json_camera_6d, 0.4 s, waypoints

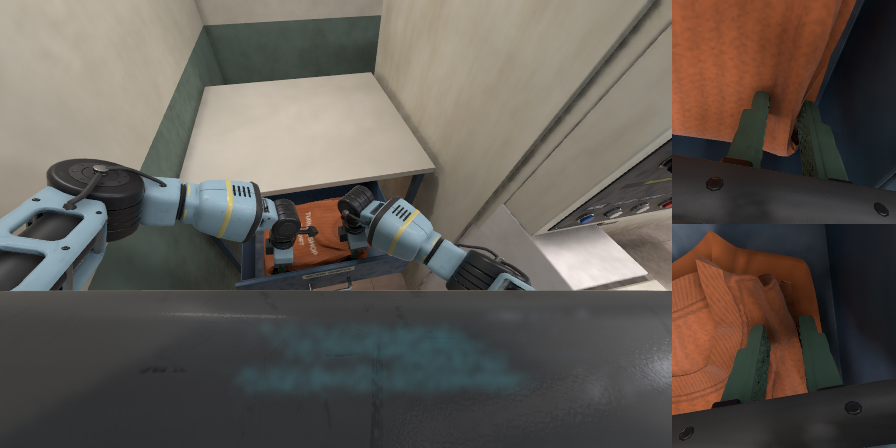R 54 83 728, 2 64 77, 20 75 -63, 24. L -166 123 700, -20 66 73, 19 75 -63, 24. Base. Head 0 54. Camera 713, 0 -58 -81
{"right": {"position": [0.054, 0.083, 0.728], "rotation": [0.979, -0.169, 0.113, 0.202, 0.748, -0.633], "gripper": 0.024}, "left": {"position": [-0.166, 0.123, 0.700], "rotation": [0.960, -0.013, 0.280, 0.194, 0.753, -0.629], "gripper": 0.024}, "base": [0.000, 0.000, 0.000], "head": [-0.001, 0.950]}

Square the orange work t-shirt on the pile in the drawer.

{"right": {"position": [0.055, 0.087, 0.724], "rotation": [0.979, -0.172, 0.110, 0.201, 0.734, -0.648], "gripper": 0.030}, "left": {"position": [-0.166, 0.127, 0.697], "rotation": [0.962, -0.013, 0.273, 0.193, 0.740, -0.644], "gripper": 0.030}, "base": [0.000, 0.000, 0.000], "head": [0.001, 0.950]}
